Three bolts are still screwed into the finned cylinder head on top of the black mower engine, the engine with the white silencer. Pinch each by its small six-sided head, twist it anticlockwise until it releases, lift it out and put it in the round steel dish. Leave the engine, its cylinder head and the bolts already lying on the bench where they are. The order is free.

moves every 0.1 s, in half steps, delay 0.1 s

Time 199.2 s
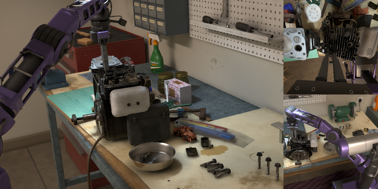C520 R460607633502600507532505406012e430564548

R500500500498454496500
hold
hold
hold
R500500500500532502510
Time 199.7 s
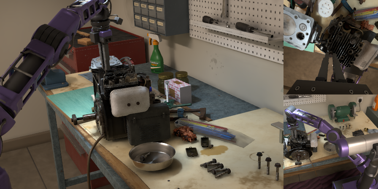C520 R460607633503600506558504418012e431564548

R500500500502566504509
R500500500501592506500
R500500500501608506500
R498500500501616506500
R500500500501618506500
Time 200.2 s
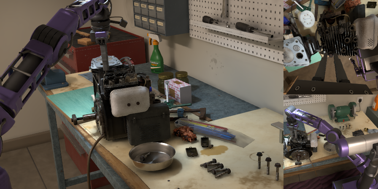C520 R460607633503600506488507401021e430565548

R502498500501618506500
R500500500501618506500
R498500500503618506500
R500500500503618506500
R500500500501618508500
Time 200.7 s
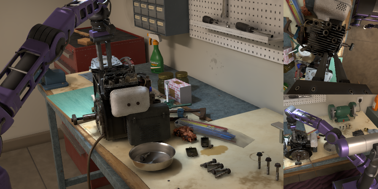C520 R460606633503600507406505466021e428564549

R500500500501618508500
R500502500501618506500
R500500500503618506500
R500500500503618506500
R500500498501618506500
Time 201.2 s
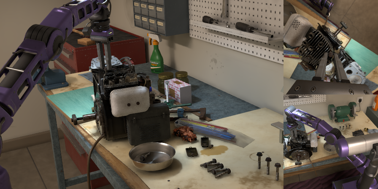C520 R460607633503600507427498568021e427563549

R500500500501618508500
R500500500503616508500
R500500500503618506500
R500500500501618506500
R500500502501618506500
